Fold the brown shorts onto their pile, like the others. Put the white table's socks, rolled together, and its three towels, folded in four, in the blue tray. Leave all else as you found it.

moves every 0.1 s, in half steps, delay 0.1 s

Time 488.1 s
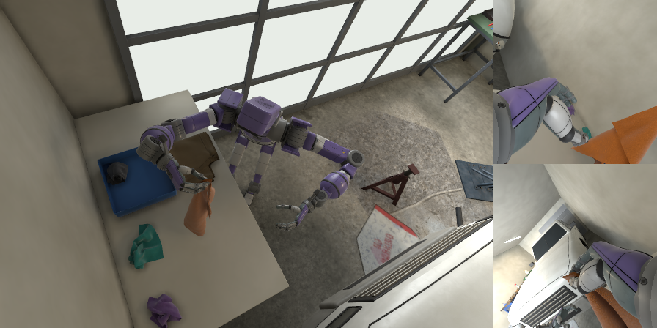C560 R495722354598521502502500400000t515545622i522560626m504557625r487553622e456763432 L579793347401508507507500600066t515494624i521412626m504412625r487412622e680788422

hold
hold
hold
hold
hold
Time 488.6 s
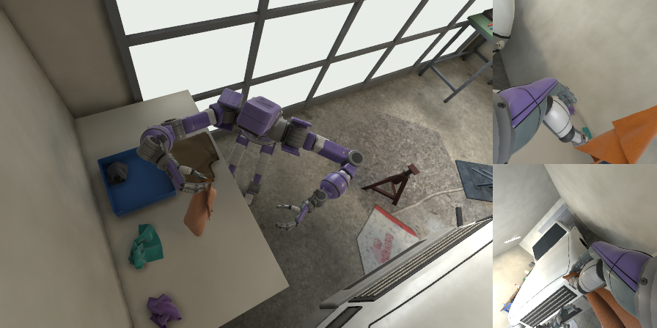C560 R495722354598521502502500400000t515545622i522560626m504557625r487553622e456763432 L579793347401508507507500600066t515494624i521412626m504412625r487412622e680788422

hold
hold
hold
hold
hold
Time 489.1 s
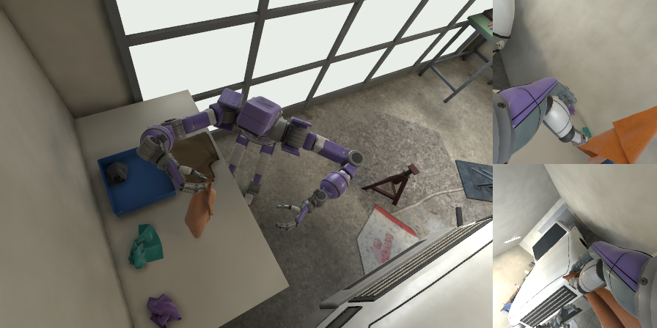C560 R495722354598521502502500400000t515545622i522560626m504557625r487553622e456763432 L579793347401508507507500600066t515494624i521412626m504412625r487412622e680788422

hold
hold
hold
hold
hold
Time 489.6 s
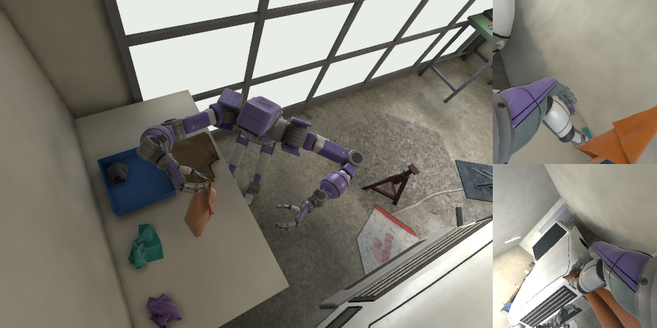C560 R495722354598521502502500400000t515545622i522560626m504557625r487553622e456763432 L579793347401508507507500600066t515494624i521412626m504412625r487412622e680788422

hold
hold
hold
hold
hold
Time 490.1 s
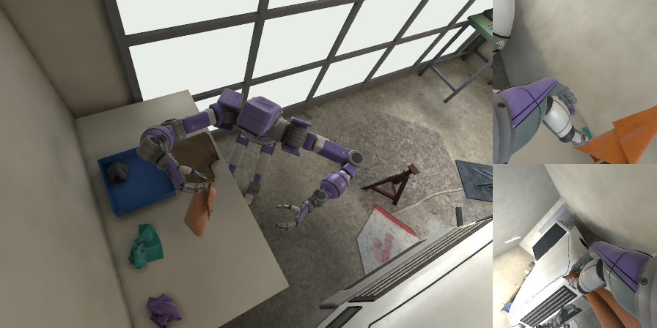C560 R495722354598521502502500400000t515545622i522560626m504557625r487553622e456763432 L579793347401508507507500600066t515494624i521412626m504412625r487412622e680788422

hold
hold
hold
hold
hold
